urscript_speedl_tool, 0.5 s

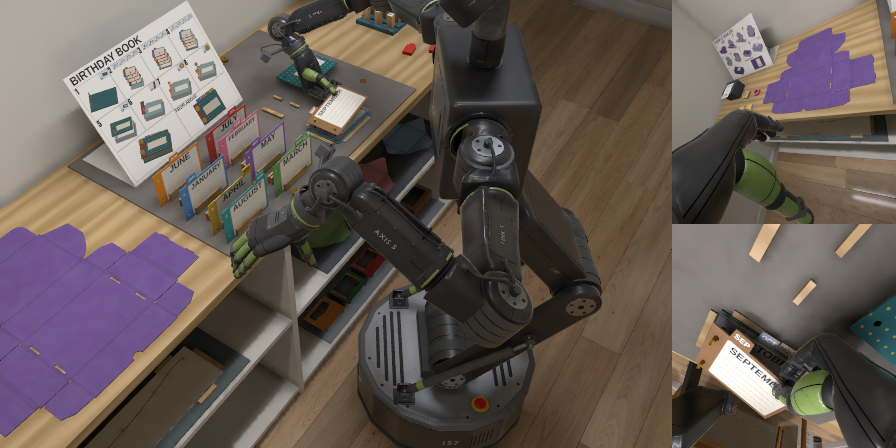R -27 1130 1553, 80 18 -56, -12 98 15, 0, tips 16 43 123, 21 54 125, 5 52 125, -12 50 120, -28 51 109. L -116 891 757, 0 100 0, 100 0 -1, 96, tips 15 12 123, 21 -106 124, 4 -106 125, -13 -107 122, -28 -104 102. Base. Camera 1990, -1 73 69, 100 2 0

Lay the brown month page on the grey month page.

speedl(in_tool([0.002, 0.010, 0.002, -0.01, -0.01, 0.06]), a=5) # right
rq_move(255) # right
set_thumb([0.000, 0.000, 0.000]) # right
set_index([0.000, 0.000, 0.000]) # right
set_middle([0.000, 0.000, 0.000]) # right
set_ring([0.000, 0.000, 0.000]) # right
set_little([0.000, 0.000, 0.000]) # right
speedl(in_tool([0.000, 0.000, 0.000, 0.00, 0.00, 0.00]), a=5) # left
rq_move(0) # left
set_thumb([0.000, 0.000, 0.000]) # left
set_index([0.000, 0.000, 0.000]) # left
set_middle([0.000, 0.000, 0.000]) # left
set_ring([0.000, 0.000, 0.000]) # left
set_little([0.000, 0.000, 0.000]) # left
set_base([0.000, 0.000, 0.000])
